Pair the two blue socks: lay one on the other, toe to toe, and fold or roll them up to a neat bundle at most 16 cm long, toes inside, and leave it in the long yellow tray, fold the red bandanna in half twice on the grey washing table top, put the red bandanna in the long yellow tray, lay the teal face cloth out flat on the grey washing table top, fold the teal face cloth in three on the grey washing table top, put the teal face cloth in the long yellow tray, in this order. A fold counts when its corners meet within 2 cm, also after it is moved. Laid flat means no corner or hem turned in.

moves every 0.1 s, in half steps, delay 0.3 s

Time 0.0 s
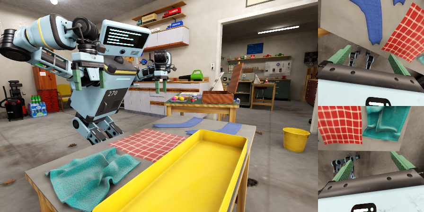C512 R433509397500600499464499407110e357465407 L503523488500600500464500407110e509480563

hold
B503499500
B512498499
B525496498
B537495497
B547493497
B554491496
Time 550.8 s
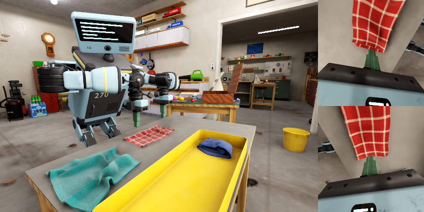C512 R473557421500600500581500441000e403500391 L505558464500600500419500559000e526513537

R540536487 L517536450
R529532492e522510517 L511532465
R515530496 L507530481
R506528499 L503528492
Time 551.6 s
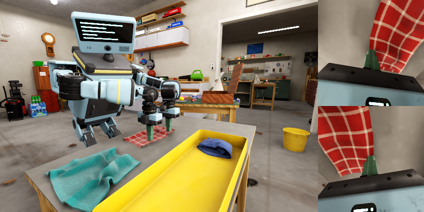C512 R488572417499600500581501441000e414508399 L512574446500600501419500559000e519518522

R500502500
hold
hold
hold
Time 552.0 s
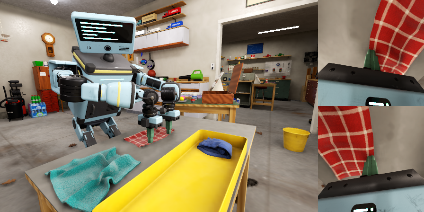C512 R488575417500600500581500441000e414509399 L512576446501600500419500559000e519520522

L500502500
R500504500
L500504500
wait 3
R497504495 L503504505
R491504489 L509504511
R486504484 L514504518
R483504479 L515504522
R479504475 L519504525
R478504473 L520506527
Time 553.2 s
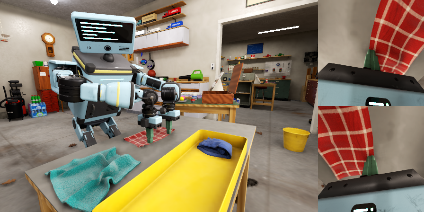C512 R487575416500600500581500441000e413509398 L512576447500600500419500559000e519520523

R478504473 L520506527
R480504473 L520504529
R479504475 L520504527
R481504477 L519506523
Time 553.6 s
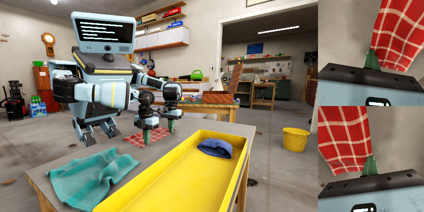C512 R484575411500600500581500441000e409509395 L515576452500600500419500559000e521520528

R485504480 L516504518
R490506486 L510504514
R493504491 L505504509
L503506505
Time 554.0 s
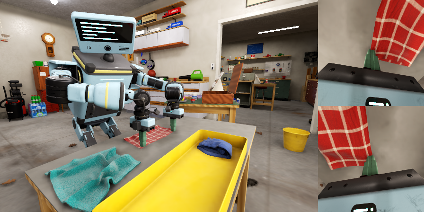C512 R480575407500600500581500441000e405509393 L519576457500600500419500559000e523520533

hold
hold
hold
R498494498 L502494502
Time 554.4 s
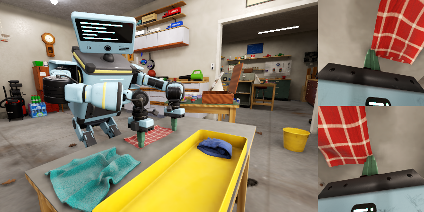C512 R479575405500600500581500441000e404509392 L520576458500600500419500559000e524520535

R498484498500502500510 L502482502500500500510
R500466502500506500506 L498464502500504500506
R497454508500512500508 L492454503500514500516
R491456519500532500500 L479456505500532500500
R488464531500552500523 L467464505500550500533
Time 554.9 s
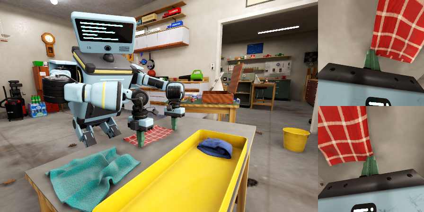C512 R478573405500600500581500441007e403509392 L520575459500600500419500559000e524519536

R482474542500566502500e493484495 L457472506500568500500
R479480548500576502519 L452480509502576500528
R479486550500580500500 L450488511502580500500e502486498
R481490548500582500511 L450490509500580500511e501486494
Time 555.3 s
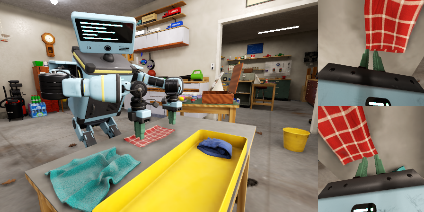C512 R477565409500600500565500424029e402505391 L516566460500600500435500576020e525516536

R481494550500582502500 L450492509500580500500e501492496
R481496550500580502500 L450498509500580500500e497496490
R479498548500578500500 L453500507500578500500
R482500544500572500500 L454500508500572500500
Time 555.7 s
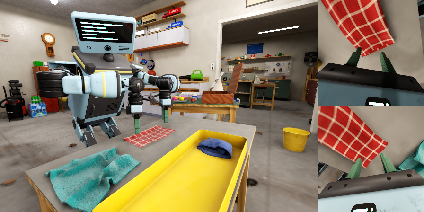C512 R472561419500600500512500401058e401504390 L506562461500600500488500599058e526513535

R485502532500554500500 L467502505500552500500
R491502519500534500503 L479502503500532500503
R497502510500518500500 L490502503500516502500
R499502504500508500500 L496500501500508502500
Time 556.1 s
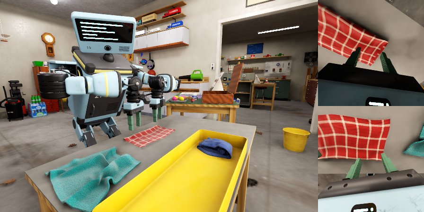C512 R468560429500600500456500410058e402505390 L495562463501600500545500589058e525512533

hold
hold
hold
hold
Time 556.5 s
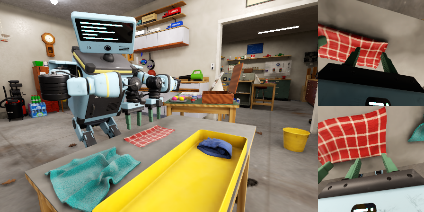C512 R467561432500600500441500419061e402506391 L492562464500600500559500581061e525512533

hold
R498510502500504500500 L498510502500498500500
R495522503500506500500 L495520503500496500500
R493534505500510500500 L493534505500494500500
R493542505500510500500 L491542505500492500500
R493542505500508500500 L493540505
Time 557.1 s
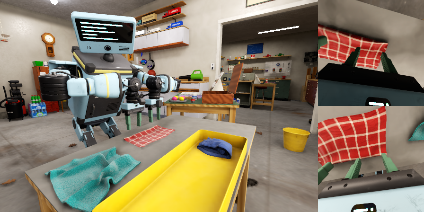C512 R466562433500600500440500420061e402507391 L492563464500600500558500581061e525513533

R495536503e498512502 L495534503
R495526503500500500500 L495524503500502500500
R494516503500496500500 L495516505500506500500
R491510507500494500497 L491512507500508500500
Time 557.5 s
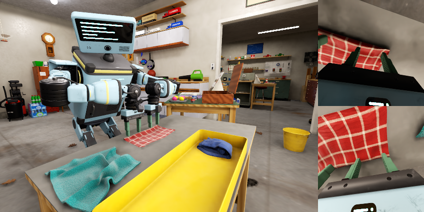C512 R465570433500600500435500424061e401511391 L490571465500600500555500584061e524517534

R491506507500492500509 L491508507500508500497
R491506507500492500500 L491506507500508500500
R491504507500494500500 L493504507500508500500
R493504505500496500500 L493504505500506500500
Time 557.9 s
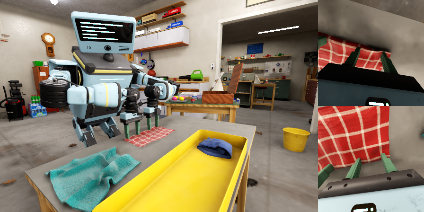C512 R464574435500600500437500422058e401513391 L489575466500600500558500581060e524519535

R495502503500496500500 L496502501500504498500
L498502500
L500500500500500500503
hold
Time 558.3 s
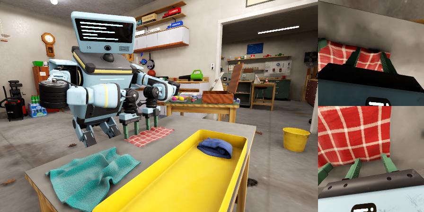C512 R462575436500600500440500420060e400513391 L487576467500600500562500578058e524520535

hold
L500500500500500500497
hold
hold
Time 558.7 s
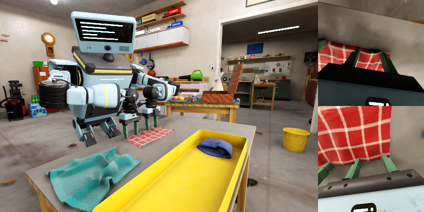C512 R462575436500600499441500419060e400513391 L487576467500600500563500578061e524520535

R500492500 L500490500
R500480500502500502496 L500478500500500500497
R503464496502494502500 L503466494502494500496e505478493
R508456489504484503490 L506458489504482503489e504474486
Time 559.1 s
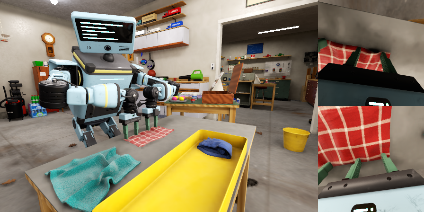C512 R462575436500600500441500419060e400513391 L487576467500600500563500578058e524520535

R515460476507466505488 L512462475505462505500
R521470465511448508478 L519472462507444507484
R526480457515436508500 L525480451509430507500
R529486454519428509484e515486506 L528486445513422506484
